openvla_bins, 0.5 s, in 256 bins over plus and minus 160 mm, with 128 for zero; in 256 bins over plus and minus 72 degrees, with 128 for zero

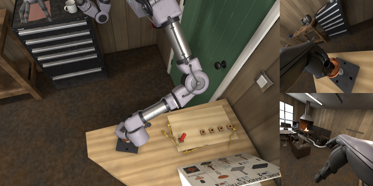R -511 -368 890, 2 91 41, -70 31 -64, 96, tips 15 -12 123, 26 105 124, 5 106 125, -16 106 122, -40 102 103. L -72 219 965, 1 53 85, 77 54 -35, 21, tips 15 -28 124, 22 -64 125, 5 -64 125, -12 -43 56, -28 -40 51. Base. Camera 1100, -1 -52 -85

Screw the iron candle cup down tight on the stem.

128 128 128 128 128 128 255 128 128 128 128 128 128 128 128 128 128 128 128 128 128 128 128 128 128 129 179 213 17 128 131 130 128 126 129 128 126 129 128 128 128 128 128 128 128 128 128
